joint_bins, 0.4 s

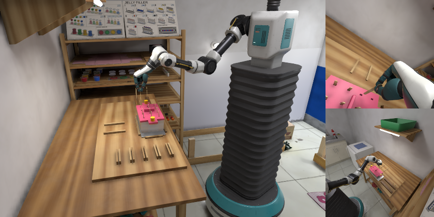R joints 44 5 65 -15 -73 30, 661 -328 231, 7 -1 -100, 85 -53 6, 0, tips 15 42 124, 16 54 125, 7 45 63, -10 42 56, -22 42 51. Torso joints 455. Base. Camera 1268 723 630, -54 -74 -39, -81 59 -2

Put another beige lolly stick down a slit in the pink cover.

127 127 126 126 131 129 1 128 128 128 128 128 128 128 128 128 128 128 128 128 128 128 128 128 128 128
